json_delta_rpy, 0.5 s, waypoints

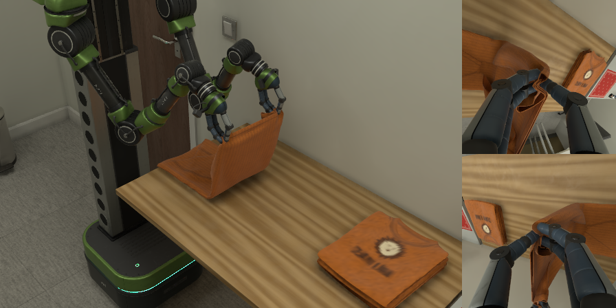R 597 -5 1103, 35 4 -94, -93 -10 -35, 0, tips 0 -7 146, 12 6 147, -12 6 147. L 594 243 1103, 34 9 -94, 90 24 35, 0, tips 0 7 146, 12 -6 147, -12 -6 147. Base. Camera 1726 -1020 2109, -60 55 -58, 68 73 0

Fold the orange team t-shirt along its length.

{"right": {"position": {"x": 54.9, "y": 0.5, "z": -25.7}, "rotation": {"roll": -0.7, "pitch": 5.9, "yaw": 0.0}, "thumb": {"thumb_x": 0.0, "thumb_y": 29.9, "thumb_z": -18.7}, "index": {"index_x": 0.0, "index_y": -24.0, "index_z": -13.0}, "middle": {"middle_x": 0.0, "middle_y": -23.8, "middle_z": -13.2}}, "left": {"position": {"x": 54.3, "y": 0.4, "z": -25.9}, "rotation": {"roll": -1.7, "pitch": 5.6, "yaw": -0.1}, "thumb": {"thumb_x": 0.0, "thumb_y": -29.5, "thumb_z": -18.5}, "index": {"index_x": 0.0, "index_y": 22.8, "index_z": -12.5}, "middle": {"middle_x": 0.0, "middle_y": 22.7, "middle_z": -12.0}}, "base": {"forward": 0.2, "left": 0.0, "turn_left": 0.0}}
